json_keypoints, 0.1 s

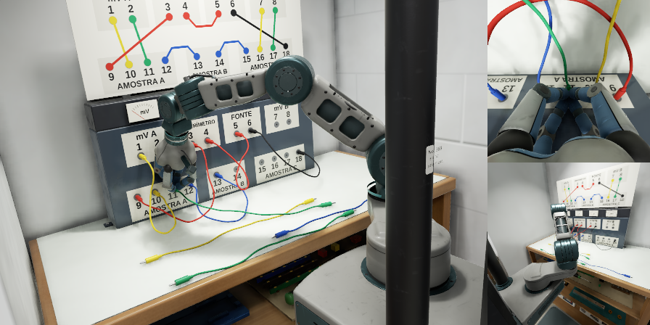R 670 183 93, 48 -2 -88, 65 69 34, 1, tips 0 -12 157, 13 0 157, 0 8 155, -9 0 155. Base. Camera -341 549 441, 83 -49 -28, -53 -84 -10
{"arm": {"points": [612.5, 185.9, 197.9, 663.1, 176.1, 89.0, 676.7, 190.6, 96.1], "thumb": [0.0, -12.3, 156.7], "index": [13.2, 0.0, 156.6], "middle": [0.0, 7.7, 154.7], "ring": [-9.3, 0.0, 155.1]}, "base": [0.0, 0.0, 0.000]}

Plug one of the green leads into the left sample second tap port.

{"arm": {"points": [611.3, 185.5, 194.7, 670.3, 175.8, 90.1, 682.7, 189.5, 97.8], "thumb": [0.0, 10.7, 141.7], "index": [-20.8, 0.0, 131.7], "middle": [0.0, -21.1, 132.8], "ring": [20.7, 0.0, 132.1]}, "base": [0.1, 0.0, 0.000]}
